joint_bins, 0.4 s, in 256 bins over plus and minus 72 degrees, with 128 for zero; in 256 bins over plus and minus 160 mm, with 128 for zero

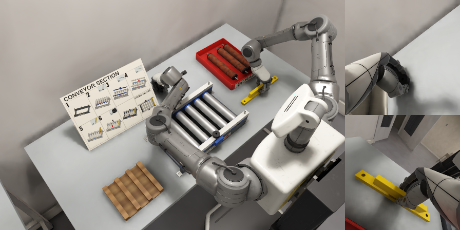R joints 92 72 -125 88 -57 84 14, 468 -416 36, 0 0 -100, -100 -3 0, 13, tips 16 34 135, 25 64 136, 7 63 137, -11 64 131. L joints 76 21 -82 67 45 -62 76, 813 -4 20, 0 0 -100, -100 -3 0, 28, tips 15 -30 133, 25 -74 135, 6 -75 135, -11 -71 131. Torso joints 695. Base. Camera -102 595 1303, 47 -34 -82, -62 -79 -3

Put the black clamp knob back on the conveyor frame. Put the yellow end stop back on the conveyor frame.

129 129 128 129 128 129 128 0 129 143 122 127 120 125 127 126 126 128 126 127 128 128 128 129 128 127 128 33 128 127 128 128 129 128 128 129 128 128 129 128 128 128 128 128
